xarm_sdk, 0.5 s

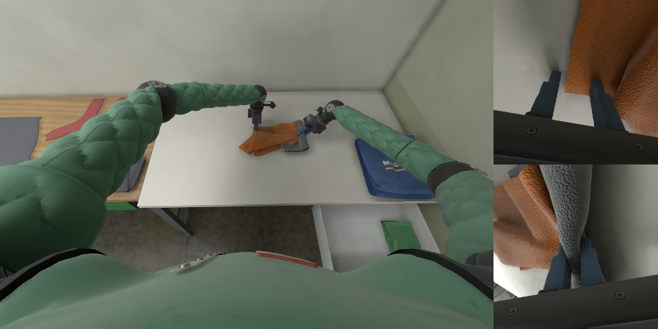R 821 -285 858, 0 57 -82, 0 -82 -57, 12. L 894 -53 838, -5 0 -100, -100 0 5, 36. Base. Head 0 58. Camera 137 -5 1674, 52 0 -85, 0 -100 0
right.set_servo_cartesian([820.7, -285.0, 857.6, -145.0, 0.2, 0.0])
right.set_gripper_position(93)
left.set_servo_cartesian([894.2, -53.1, 837.7, 176.9, 0.0, -90.2])
left.set_gripper_position(277)
base.move(0.0, 0.0, 0.0)
head.move(0.0, 58.0)

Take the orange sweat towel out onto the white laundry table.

right.set_servo_cartesian([820.8, -285.1, 857.4, -144.9, 0.2, 0.0])
right.set_gripper_position(52)
left.set_servo_cartesian([893.8, -53.3, 831.9, 177.0, 0.0, -90.2])
left.set_gripper_position(254)
base.move(-0.1, 0.0, 0.0)
head.move(0.1, 58.0)
